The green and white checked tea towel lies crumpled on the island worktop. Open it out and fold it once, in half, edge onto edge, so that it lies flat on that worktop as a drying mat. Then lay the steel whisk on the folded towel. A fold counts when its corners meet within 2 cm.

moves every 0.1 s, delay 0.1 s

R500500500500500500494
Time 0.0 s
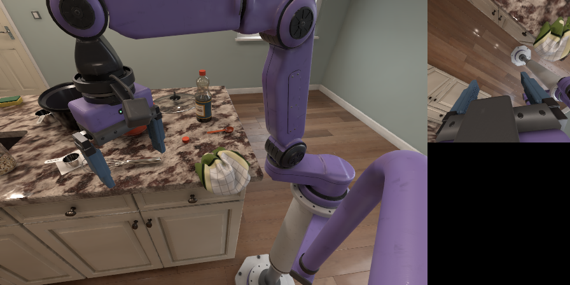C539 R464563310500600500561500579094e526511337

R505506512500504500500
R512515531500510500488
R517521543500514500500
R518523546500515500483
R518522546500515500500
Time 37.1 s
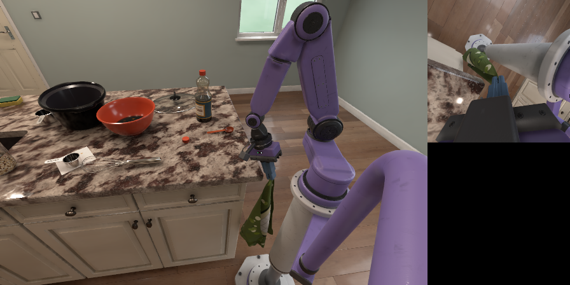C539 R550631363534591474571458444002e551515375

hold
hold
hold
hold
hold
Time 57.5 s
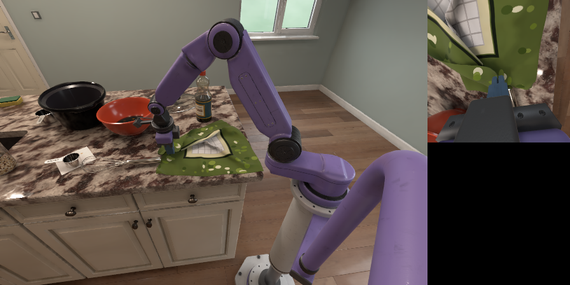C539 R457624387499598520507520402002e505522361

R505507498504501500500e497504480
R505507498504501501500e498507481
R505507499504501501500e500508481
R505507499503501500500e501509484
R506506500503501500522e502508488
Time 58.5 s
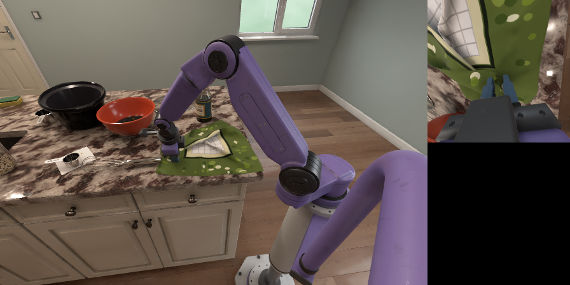C539 R462629386499595530504530405024e504527347

hold
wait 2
R502487496
R504474493501498499503
R510471499499488498500e520478499
R516475507495477496506e523476513
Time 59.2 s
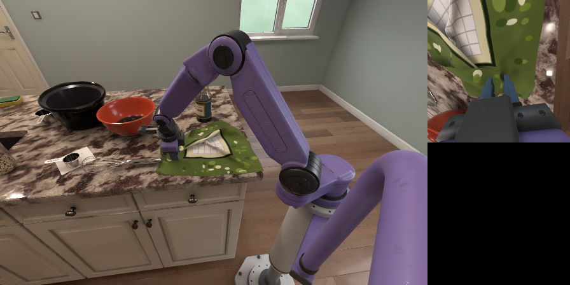C539 R462624384499595531506531405024e507524344

R521478514493470495500e527478521
R523480517493465494504e529482525
R525481519493463494500e531486527
R527481520492462493504e531490528
R528480520492461493500e529493526
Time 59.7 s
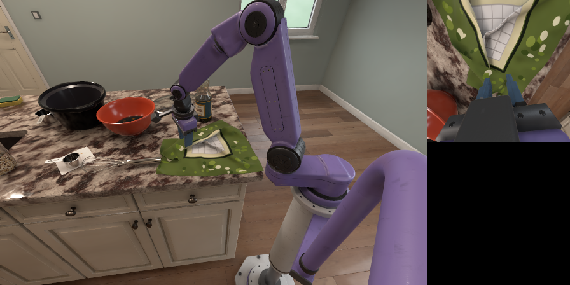C539 R475610392494599515565516425038e526512358

R528481520492461493500
R529484523493461494500
R529488527495460495500
R529493530497458497500
R529499533499458498503
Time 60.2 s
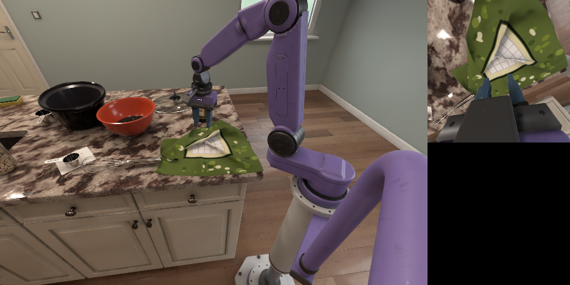C539 R491601405499600501599501489038e537510369

R530502535500458499500
R529503536500458500500
R529504536500458500500
R529504536501458500500
R528505537501458500500
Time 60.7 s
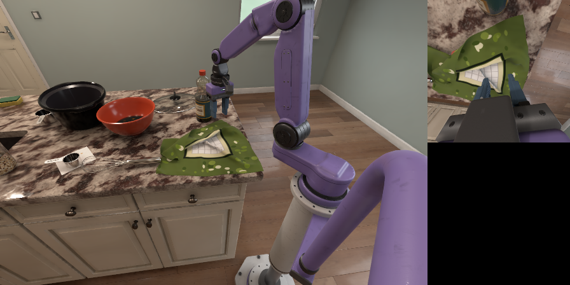C539 R505602423500600500582500557041e543511379

R524507536500458500500
R517511535500466500500
R509515533500479500500
R502518533501488500500
R496521532501491500500
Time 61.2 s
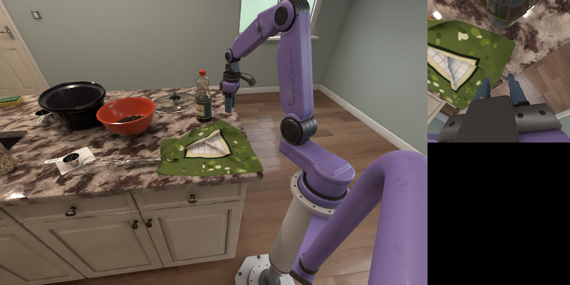C539 R516609444500600499529501596041e545516397

R494522532500492500500
R493523532500493500500
R495517523501495500500
R498507510
R499501502501499500500
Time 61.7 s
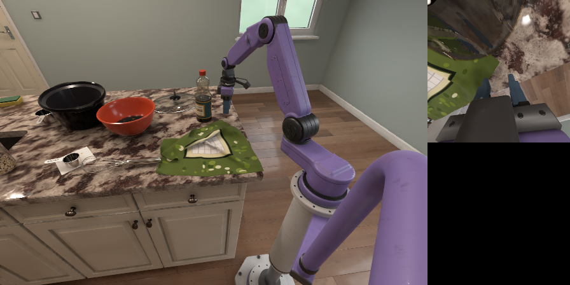C539 R514619459500600499517501599041e541525410

R500500500
hold
R494510500500502500500
R485525501500504500500
R485532501500504500500
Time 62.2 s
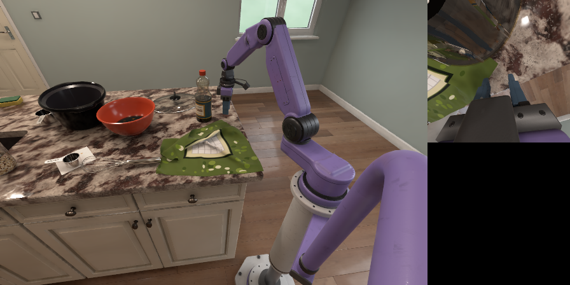C539 R513621460500600500517500598041e540526411

R492529500500502500488
R498518499
R499507496500500500478
R499502494
R498502493500500500468
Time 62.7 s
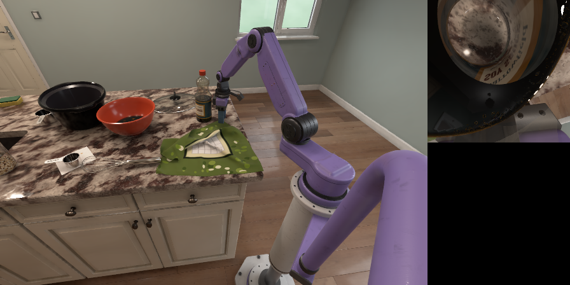C539 R508632459500600500521500598041e534532415

R499502494
R499502493
R499502494
hold
hold
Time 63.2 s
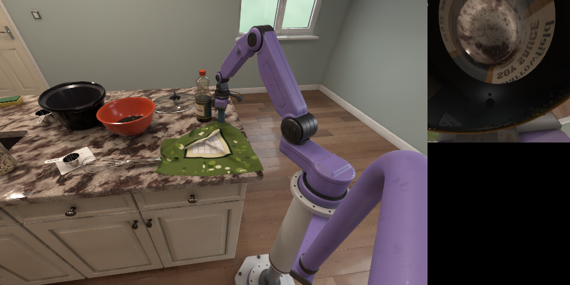C539 R508632456500600500521500598007e534531413

R500502498500500500495
hold
hold
hold
hold
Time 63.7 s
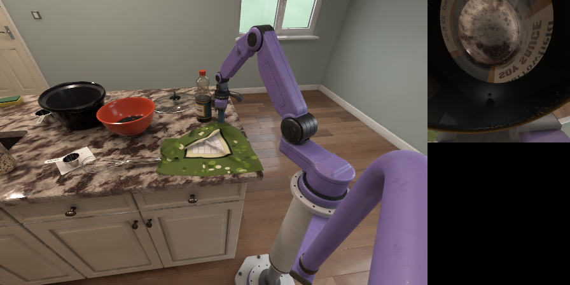C539 R508632456500600501521499598007e534530413

hold
R501500499
R502490494
R503480490
R502475489
